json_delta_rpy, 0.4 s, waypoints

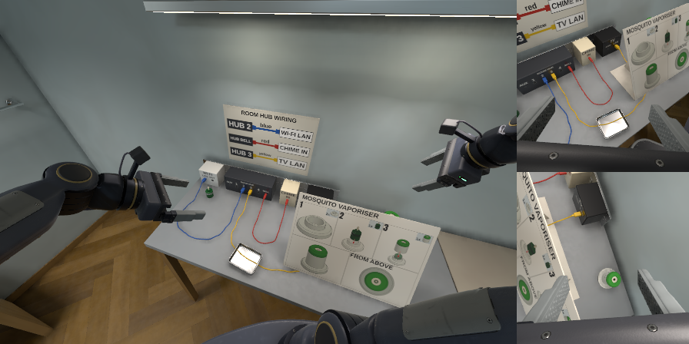R 320 -549 422, 50 -3 -86, 60 -71 37, 80. L 412 61 398, 27 -74 -62, -95 -32 -4, 110. Base. Camera 53 -22 768, 73 -19 -66, -25 -97 0

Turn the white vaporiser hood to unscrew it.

{"right": {"position": {"x": 18.8, "y": -52.8, "z": -56.0}, "rotation": {"roll": -9.3, "pitch": 15.5, "yaw": 29.1}}, "left": {"position": {"x": 0.1, "y": -0.1, "z": 0.0}}, "base": {"forward": 0.0, "left": 0.1, "turn_left": 0.0}}
